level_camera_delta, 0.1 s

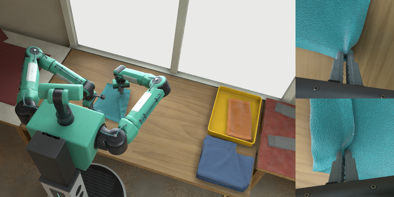R -126 1755 1333, 0 100 0, -99 0 -15, 3. L -317 1748 1193, 0 100 0, -33 0 -94, 6. Base. Camera 1780, 3 81 59, 100 -3 0

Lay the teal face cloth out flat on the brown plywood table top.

R510483502500506500497 L500500500500500500498 B500500500
